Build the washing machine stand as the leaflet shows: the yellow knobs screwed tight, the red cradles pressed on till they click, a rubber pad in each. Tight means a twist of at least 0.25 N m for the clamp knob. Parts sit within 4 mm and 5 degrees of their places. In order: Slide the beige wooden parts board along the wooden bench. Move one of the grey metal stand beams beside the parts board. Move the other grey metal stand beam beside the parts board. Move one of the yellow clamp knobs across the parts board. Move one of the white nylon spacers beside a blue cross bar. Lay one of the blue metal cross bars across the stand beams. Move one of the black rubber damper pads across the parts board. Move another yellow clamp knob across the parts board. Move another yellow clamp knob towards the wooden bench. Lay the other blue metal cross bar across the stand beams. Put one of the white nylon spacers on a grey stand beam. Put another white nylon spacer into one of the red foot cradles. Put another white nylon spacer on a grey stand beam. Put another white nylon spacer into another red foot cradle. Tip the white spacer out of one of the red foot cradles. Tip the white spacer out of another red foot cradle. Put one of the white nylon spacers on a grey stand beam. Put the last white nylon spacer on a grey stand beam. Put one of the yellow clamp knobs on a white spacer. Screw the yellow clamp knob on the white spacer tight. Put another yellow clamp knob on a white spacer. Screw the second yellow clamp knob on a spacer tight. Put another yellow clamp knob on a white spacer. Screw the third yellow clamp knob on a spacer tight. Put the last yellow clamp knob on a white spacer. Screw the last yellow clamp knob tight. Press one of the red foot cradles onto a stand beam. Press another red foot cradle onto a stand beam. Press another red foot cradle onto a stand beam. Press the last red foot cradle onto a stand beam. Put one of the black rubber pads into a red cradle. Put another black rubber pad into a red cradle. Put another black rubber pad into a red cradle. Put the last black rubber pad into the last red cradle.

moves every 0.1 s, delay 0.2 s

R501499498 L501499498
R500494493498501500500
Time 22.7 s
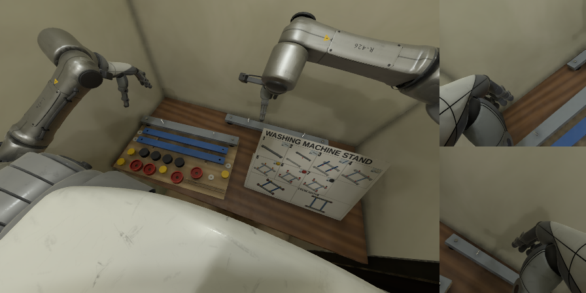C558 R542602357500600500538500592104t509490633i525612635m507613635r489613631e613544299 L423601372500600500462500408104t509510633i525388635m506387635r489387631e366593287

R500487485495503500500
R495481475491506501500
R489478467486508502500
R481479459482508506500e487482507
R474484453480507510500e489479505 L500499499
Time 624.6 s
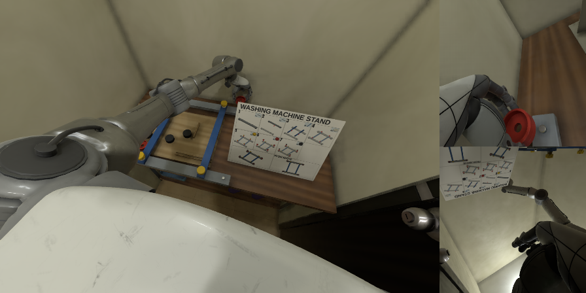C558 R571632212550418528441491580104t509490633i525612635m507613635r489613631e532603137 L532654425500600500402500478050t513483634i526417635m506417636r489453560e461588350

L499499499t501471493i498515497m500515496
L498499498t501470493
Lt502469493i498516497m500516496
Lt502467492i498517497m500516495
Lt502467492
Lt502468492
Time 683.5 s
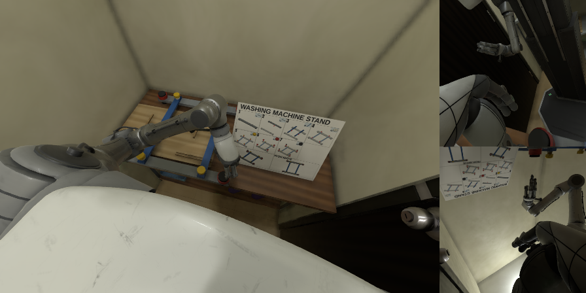C558 R571632213550418528441491580104t509490633i525612635m507613635r489613631e533604137 L506638313500600500453500588056t513485634i525413636m507413635r490456571e417616324

hold
hold
hold
hold
hold
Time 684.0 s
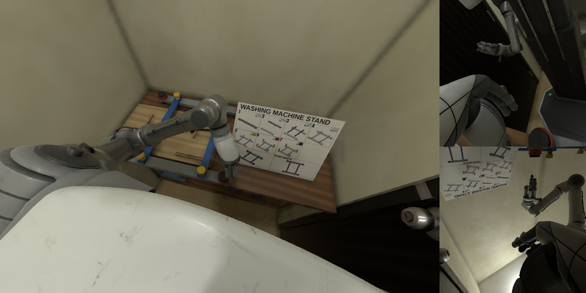C558 R571632213550418528441491580104t509490633i525612635m507613635r489613631e533604137 L506638313500600500453500588056t513485634i525413636m507413635r490456571e417616324

hold
hold
hold
hold
hold
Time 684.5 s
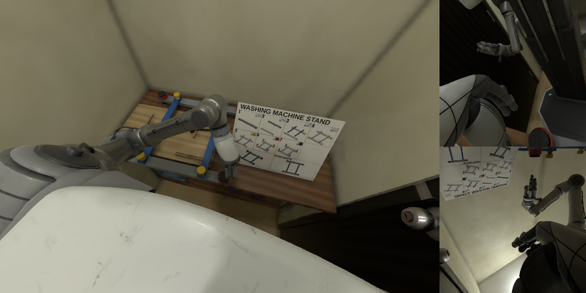C558 R571632213550418528441491580104t509490633i525612635m507613635r489613631e533604137 L506638313500600500453500588056t513485634i525413636m507413635r490456571e417616324

done
